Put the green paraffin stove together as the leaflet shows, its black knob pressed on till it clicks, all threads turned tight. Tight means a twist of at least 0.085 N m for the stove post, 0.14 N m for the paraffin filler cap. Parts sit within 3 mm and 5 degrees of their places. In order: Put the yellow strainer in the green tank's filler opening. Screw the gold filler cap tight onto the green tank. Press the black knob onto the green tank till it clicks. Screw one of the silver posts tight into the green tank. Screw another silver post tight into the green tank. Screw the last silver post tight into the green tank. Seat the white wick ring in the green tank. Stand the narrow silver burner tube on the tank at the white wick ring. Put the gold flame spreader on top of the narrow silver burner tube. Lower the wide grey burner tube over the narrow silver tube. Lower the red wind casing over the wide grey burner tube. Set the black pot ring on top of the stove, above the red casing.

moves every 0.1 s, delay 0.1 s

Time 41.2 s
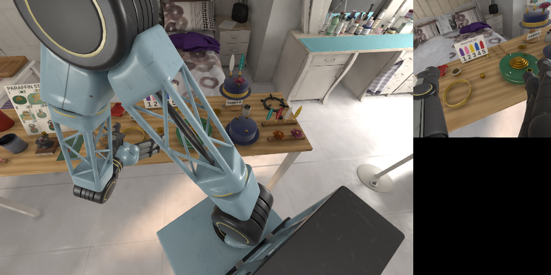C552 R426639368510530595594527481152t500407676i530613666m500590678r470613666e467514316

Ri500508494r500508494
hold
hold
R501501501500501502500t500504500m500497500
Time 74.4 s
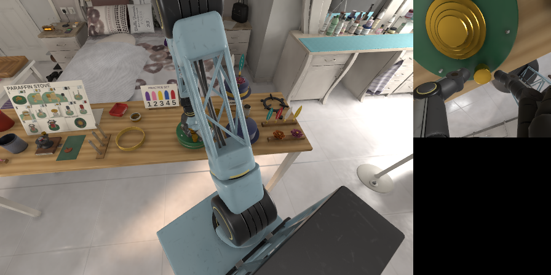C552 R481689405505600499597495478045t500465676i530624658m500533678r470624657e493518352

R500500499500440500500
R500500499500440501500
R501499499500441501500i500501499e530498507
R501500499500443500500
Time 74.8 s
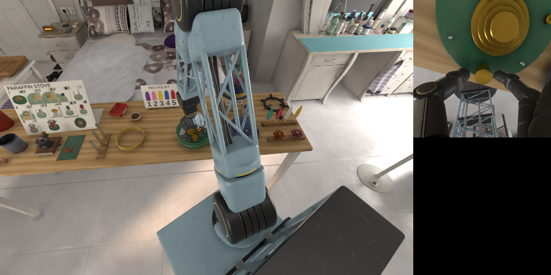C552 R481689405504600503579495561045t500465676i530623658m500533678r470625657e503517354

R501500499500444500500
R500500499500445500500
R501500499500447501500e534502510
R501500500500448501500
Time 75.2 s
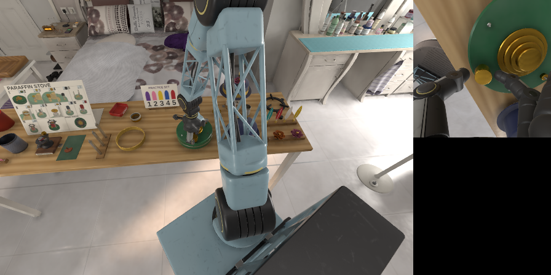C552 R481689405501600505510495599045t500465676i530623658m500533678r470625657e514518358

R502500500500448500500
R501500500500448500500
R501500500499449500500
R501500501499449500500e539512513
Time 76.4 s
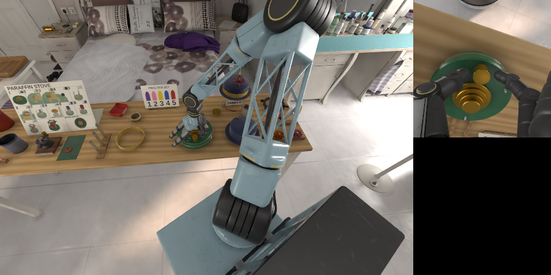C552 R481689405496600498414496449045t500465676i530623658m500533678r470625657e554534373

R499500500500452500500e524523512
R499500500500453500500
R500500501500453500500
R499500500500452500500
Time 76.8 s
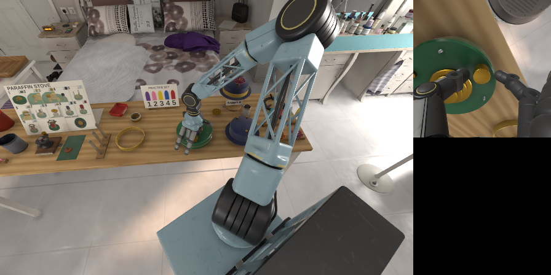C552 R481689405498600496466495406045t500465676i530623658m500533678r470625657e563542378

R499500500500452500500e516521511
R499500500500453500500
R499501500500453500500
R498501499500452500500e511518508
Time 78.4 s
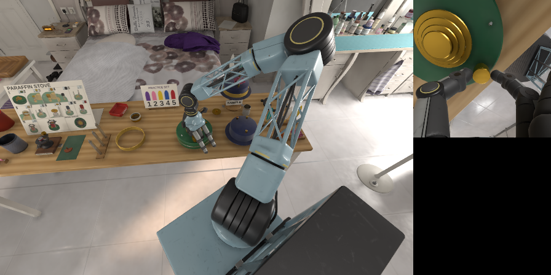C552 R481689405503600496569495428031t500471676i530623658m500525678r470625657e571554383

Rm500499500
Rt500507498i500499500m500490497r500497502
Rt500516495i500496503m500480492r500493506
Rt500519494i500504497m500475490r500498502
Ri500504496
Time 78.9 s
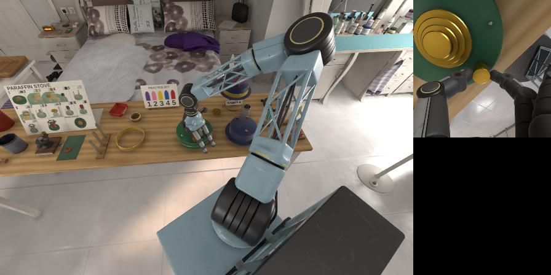C552 R481689405503600496569495428027t500472675i530618663m500523678r470620661e571554383

Ri500504497
R501499500i500504496
Ri500504496r500501499
Ri500503497
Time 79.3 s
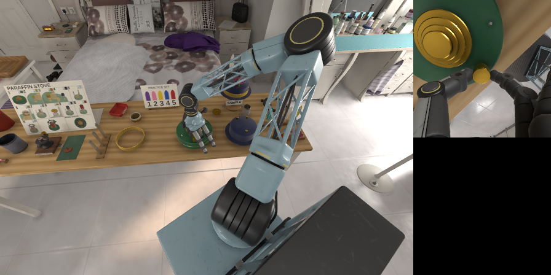C552 R481689405503600496569495428027t500473675i530622659m500523678r470622659e571554383

hold
hold
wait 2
R500499500500510500500
R500499500500521500500e496494498
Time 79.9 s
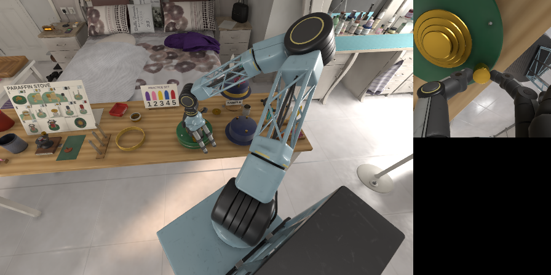C552 R481689405503600496566495425027t500473675i530624658m500523678r470623659e571553383

R500500500500533500500
R500500500500542500500
R500499500500547500500e488482491
R500500500500547500500
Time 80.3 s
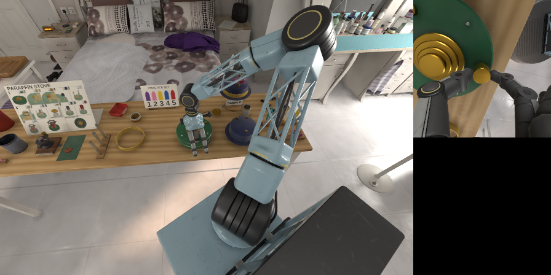C552 R481689405501600495515495401027t500473675i530624658m500523678r470623659e567547380

R501500500500547500500e486483491
R501499499499547500500
R500500499499547500500
R500500499500548500500e479480490
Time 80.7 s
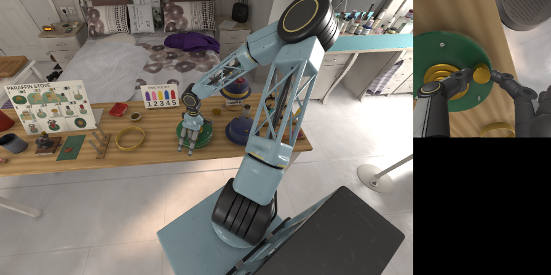C552 R481689405497600496449495414027t500473675i530624658m500523678r470623659e560539376

R500500499500548500500
R500500499500549500500
R500500499499549500500
R500500499499549500500e472482488
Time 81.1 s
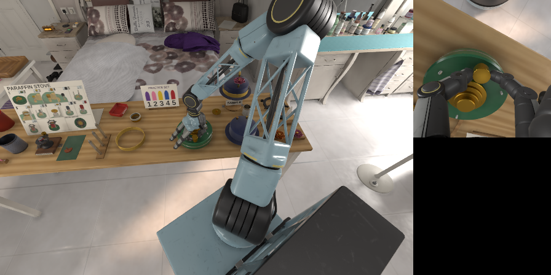C552 R481689405495600499406495468027t500473675i530624658m500523678r470623659e550531371

R500500499500549500500
R500500499500549500500e469484488
R500500499500549500500
R500500499500549500500
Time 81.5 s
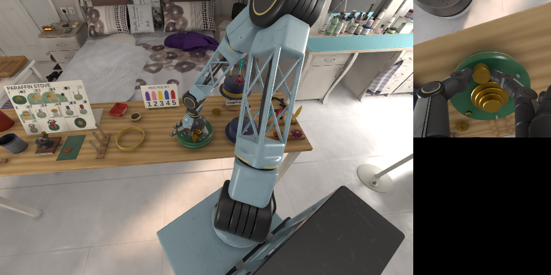C552 R481689406495600502407495538026t500473675i530624658m500523678r470623659e537524366

R499500499500549500500
R499500499500550500500e469491491
R499501499500551500500
R500501500499552500500
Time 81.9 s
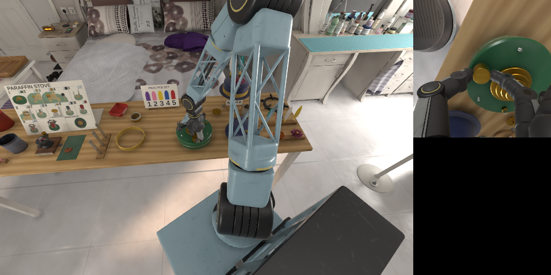C552 R481690405497600504456495590026t500473675i530624658m500523678r470623659e523520362

R499500500500552500500
R499501500500553499500
R499501500500555499500
R499501501500556500500e472499492
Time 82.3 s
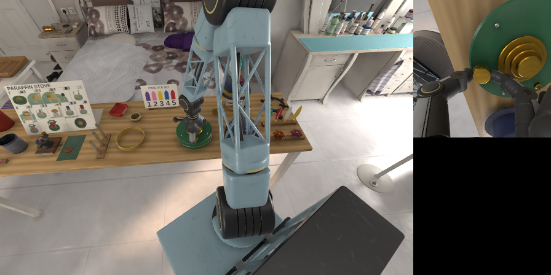C552 R481690405501600504532495595026t500473675i530624658m500523678r470623659e510518357

R499501501500557500500
R500501501500559500500
R500501501500559499500
R500501501500559499500e475503496
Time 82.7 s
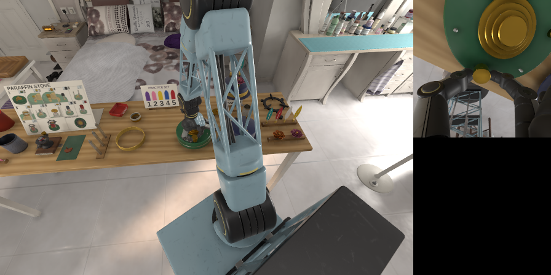C552 R481689405504600502592495539026t500473675i530624658m500523678r470623659e499518354

R501501502500559500500
R501501502500557500500
R500502501500551500500
R500502500499544500500
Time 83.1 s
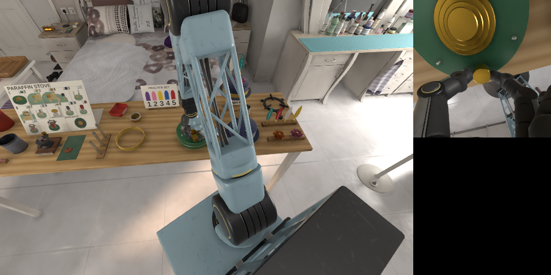C552 R481690405504600499592496460026t500473675i530624658m500523678r470623659e491519352

R501501500499539500500
R500501500500536500500
R500501500500533499500e490503498
R500501500500526500500
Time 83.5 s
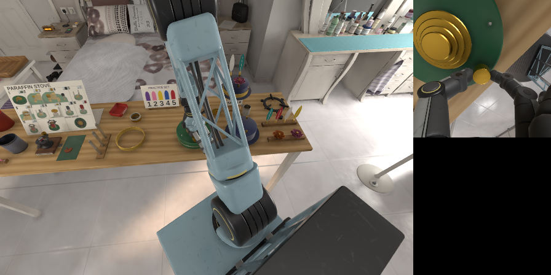C552 R481690405503600496559495419026t500473675i530624658m500522678r470623659e486520351

R501501500500514500500
hold
hold
R502500500t500513496i500498501m500480493r500499500
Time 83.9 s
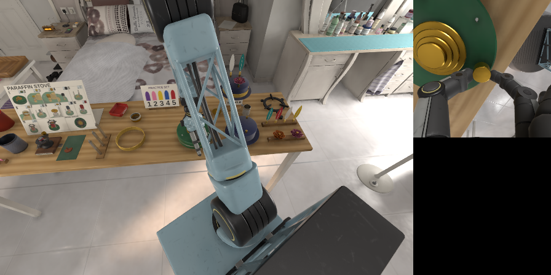C552 R481690405502600496548496413025t500474675i530624658m500522677r470623659e485520350

R502499500t500505498i500499501m500491497
R501499500t500499500i500501500m500500501r500501500
Rm500501500
Rt500499500r500501500
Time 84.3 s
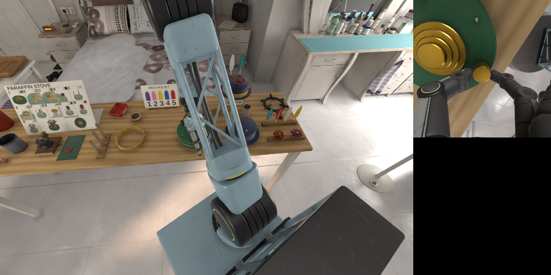C552 R481690405502600496549496413028t500472675i530625657m500524678r470623658e485520350

Ri500501499m500501499
Rt500498500i500503497m500502499
Rt500494500i500503497m500507500
Rt500491500m500509500r500501499
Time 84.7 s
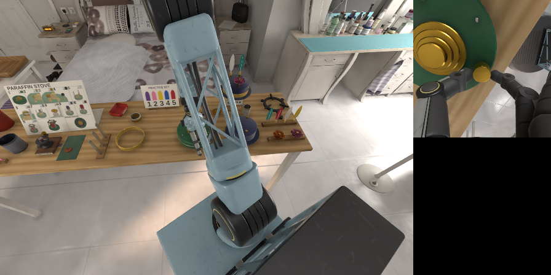C552 R481689405502600496549496413033t500470675i530623658m500526678r470623659e485520350

Rt500493500m500507500
Rt500497500
R500499500r500502498
R500496500
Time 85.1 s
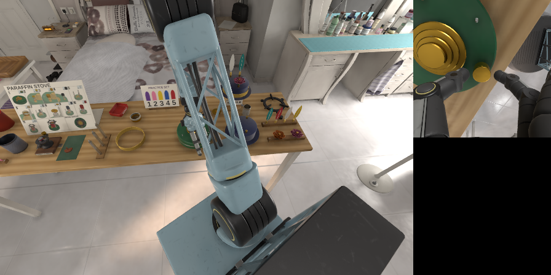C552 R481689405502600496549495413046t500464675i530623659m500533678r470623659e485520350

R499492500
R499483500r500503497
R500475500
R505473501502499501500
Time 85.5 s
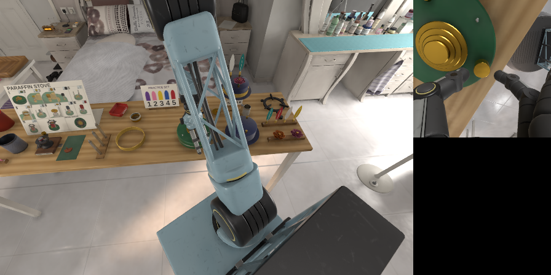C552 R481683405502600496549496413046t500464675i530622659m500533678r470622659e487516345

R511476504504497501500
R521480507508494502500
R530482510513492502500
R539481513516490502500
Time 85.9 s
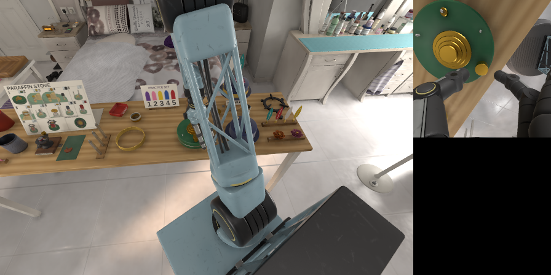C552 R489674408499600508555507417046t500464675i530622659m500533678r470622659e496510337

R544479516517488501500
R547477518514487498500e534487481
R549476518511487496500e527490483
R549476519507488494500e521493487
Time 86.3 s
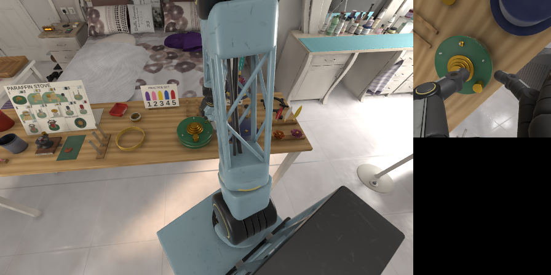C552 R507664416496596527570522432046t500464675i530622659m500533678r470622659e511504330

R550477520504488493500e517495492
R550479521502488493500
R549482522501488493500
R552486522500488492500
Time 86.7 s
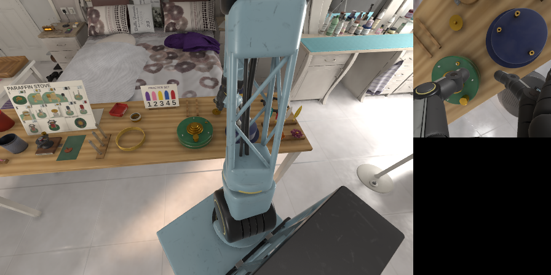C552 R528656425500595531583518446046t500464675i530622659m500533678r470622659e518503328

R553491522499488492500
R553495522499488492500
R552498522499488492500
R553500522499488492500
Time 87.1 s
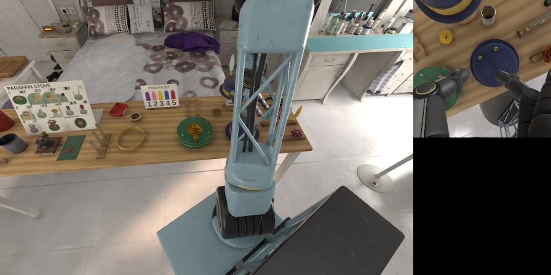C552 R550653435505595530592507462046t500464675i530622659m500533678r470622659e524505335

R554500523499488493500
R554500523499488493500
R554500522498488493500
R553499522496488494500
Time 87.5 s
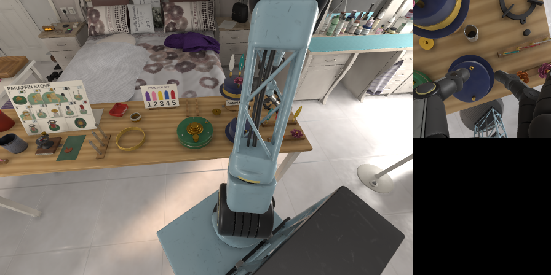C552 R572653445509595529598497480046t500464675i530622659m500533678r470622659e533510345

R554499523493488495500e526518527
R554500524489488495500e526524534
R554500525485488496500
R549500524482488498500
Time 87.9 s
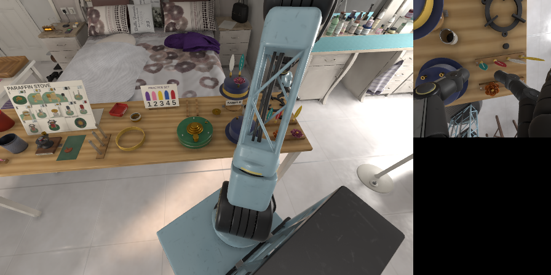C552 R595653455511598516599489499046t500464675i530622659m500533678r470622659e543520359

R545501521481490499500
R541502519482491500500e526543542
R537506518483492500500e536545536
R535512516484492501500e543549531
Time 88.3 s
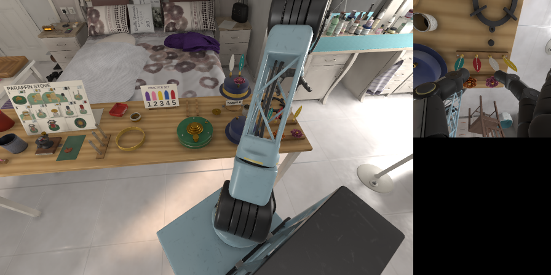C552 R610653462511599494599490514046t500464675i530622659m500533678r470622659e551532372

R530522513487494502500e536549528
R522533511490495502500e525548527
R512544507494497500500e515540522
R505553503e508531517
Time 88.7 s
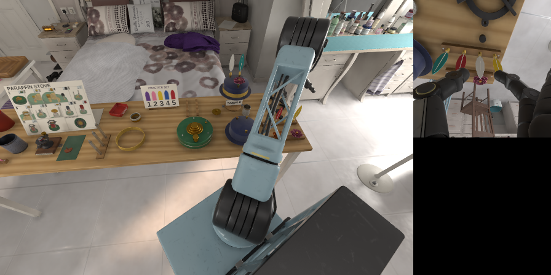C552 R622666467510597476597496524046t500464675i530622659m500533678r470622659e567557387

R501555500500500500500
R499551499
R499543500
R499533500
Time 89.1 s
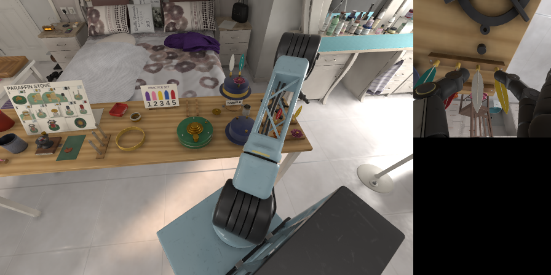C552 R622687467510596475597496524046t500464675i530622659m500533678r470622659e569567392

R499520500
R500511500
R500505500
hold
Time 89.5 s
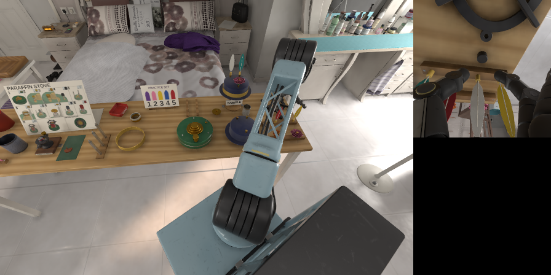C552 R622694467510596476597496524046t500464675i530622659m500533678r470622659e569570394

hold
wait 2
R500504499
R501510499
R502519499
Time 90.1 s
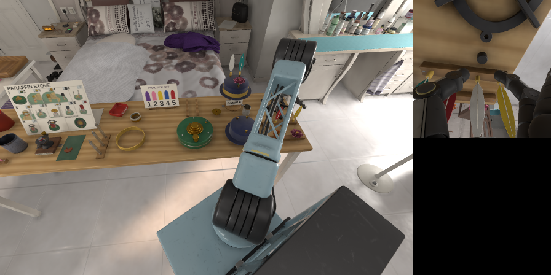C552 R622695467510597476597496524046t500464675i530622659m500533678r470622659e569571394

R502525500
R501525499
R500520499
R500512500
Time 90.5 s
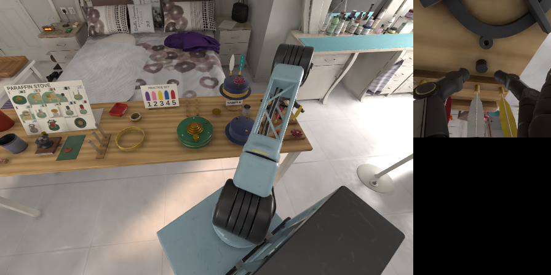C552 R623704467510596476597496524046t500464675i530622659m500533678r470622659e570577396

R499507500
R500503500
hold
hold
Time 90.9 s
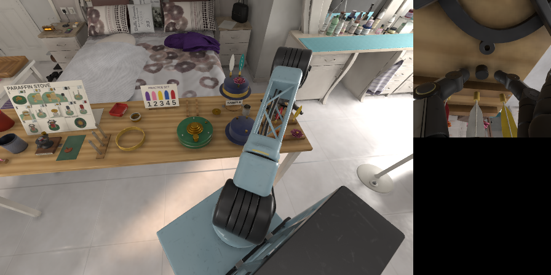C552 R623707467510597476597496524045t500464675i530622659m500533678r470622659e571578397

Rt500502501i500502498m500498501r500502498
Rt500504500m500496500
hold
Rt500505500m500495500r500503497
Rt500505500m500495500
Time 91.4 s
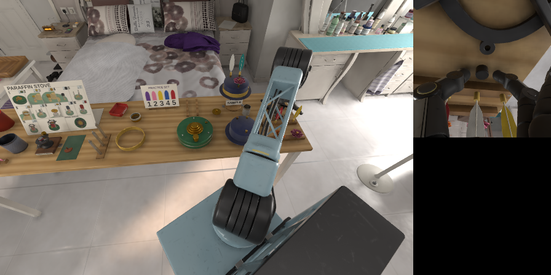C552 R623707467510597476597496524040t500466676i530621660m500529678r470621660e571578397

hold
R501501499t500505500m500495500
Rt500505500m500495500
Rt500505500
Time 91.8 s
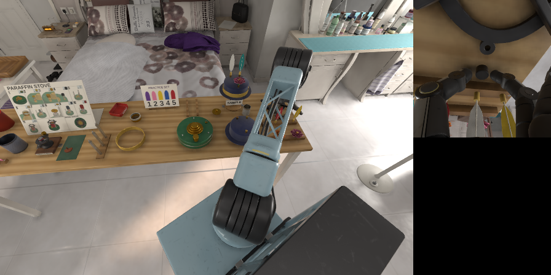C552 R623707467510597476597496524030t500471676i530621660m500524678r470621661e571578397

Rt500505500m500495500
R500501500t500505500m500495500
Rt500505500
Rt500501500m500499500
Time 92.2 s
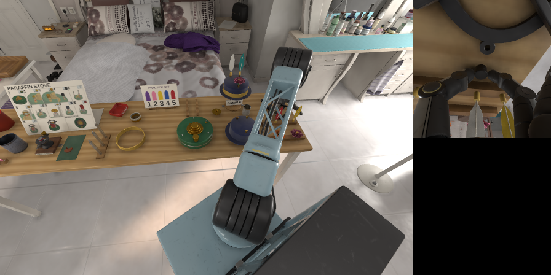C552 R623707467510597476597496524022t500474676i530621660m500520678r470621661e571578397

Rt500513495i500501499m500480491r500502498
Rt500527488i500498502m500460478r500499501
Rt500537480i500494505m500449465r500495504
R500499499t500536481i500492506m500451467r500493505
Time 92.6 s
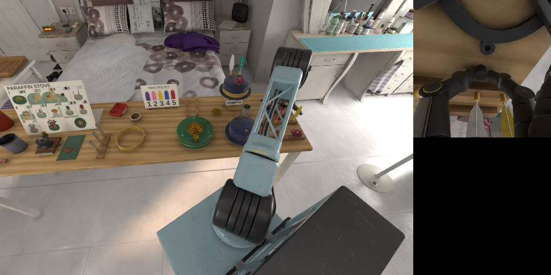C552 R623707467510597476597496524017t500476675i530619662m500517677r470618663e571578397

R500496499t500534483i500491507m500453469r500492506
R500488500t500528487i500491506m500459476r500492506
R500479500t500523491i500492505m500465482r500492505
R500475500t500517494i500492505m500473488r500492505
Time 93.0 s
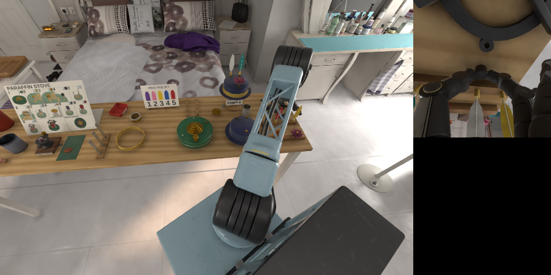C552 R623703467510597476597496524017t500477675i530608670m500517677r470609670e570575396

R500477500t500516494i500493504m500475489r500496503
R500484501t500516494i500494503r500495503e501491495
Ri500497501r500497501
Ri500498501r500500499
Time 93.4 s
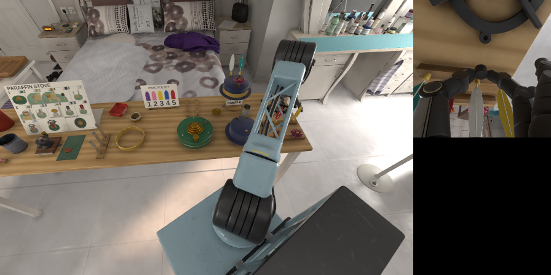C552 R623696467510597476597496524018t500476675i530600674m500517677r470602674e570571394

Ri500497501r500499500
Ri500496502r500496502
R500496499
R500491500i500497501r500495502
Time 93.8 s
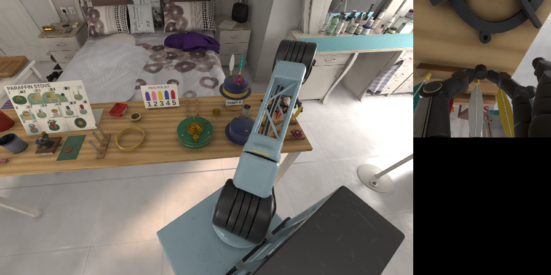C552 R623696467510597476597496524018t500476675i530597676m500517677r470599675e570571394

R499481500
R499471500
R500460500r500498501
R500450499
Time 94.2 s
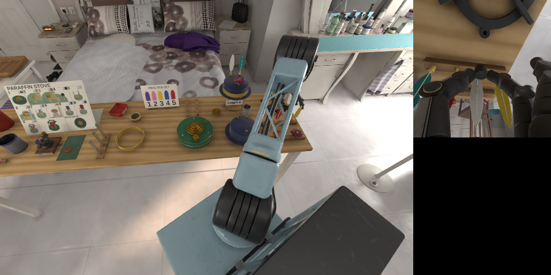C552 R623684467510597476597496524018t500476675i530595676m500517677r470596676e568565392

R499445499t500518493m500473487
R498445499t500516494m500475489
R492451496499501500500t500520492m500470485
R485460492499502500500t500524490m500465481e490474486
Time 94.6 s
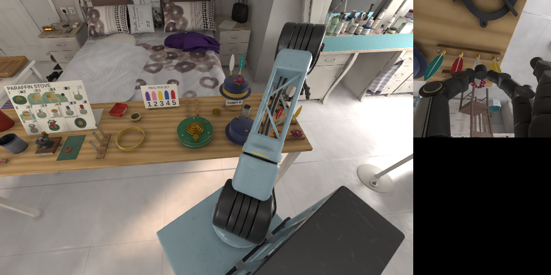C552 R622662466510597476597496523018t500476675i530595676m500517677r470595676e565554386

R474471485499504500500t500527488m500460477e486471484
R465482480499506500500i500499500m500461478r500499500e480469483
R456491476499508500500t500522491i500497501m500468484r500497501e476468482
R451496473500508500500t500523490i500498501m500465482r500498500
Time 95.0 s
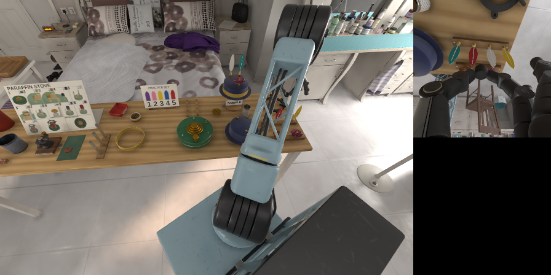C552 R608654458509596475599495516018t500476675i530594676m500517677r470593677e557541379

R450499472500508501500t500527488i500500501m500460477r500501500
R450500471500509501500t500530486i500501500m500456473
R450500472499509501500t500534483m500452468
R449499472499508500500t500535482m500450466
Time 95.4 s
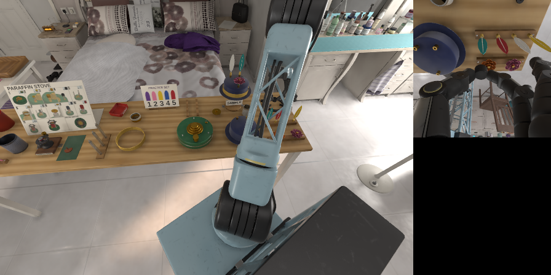C552 R588654446505597475600495504017t500477675i530594677m500517677r470594677e546529370

R448499472499508500500i500501499
R449500472499509501500e481480479
R450500474500509501500e483482479
R450500477500508501500e482485481
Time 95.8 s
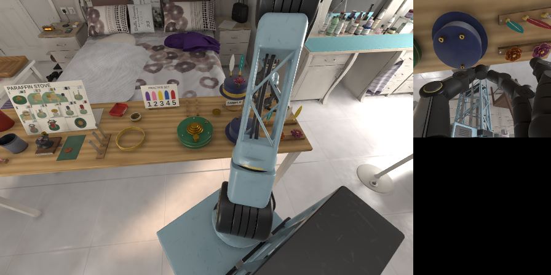C552 R567654434502597474599495491017t500477675i530594676m500517677r470594677e537520361

R446500484499508501500e480489486
R446499492499508500500e481493492
R446499501499509500500
R445500508500509501500
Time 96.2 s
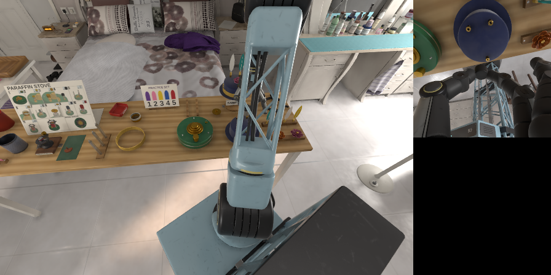C552 R544653430500597474598495479017t500477675i530594676m500517677r470594677e529517357

R444501512500508501500
R445500514500508501500
R445500514500508501500
R444500515500509501500
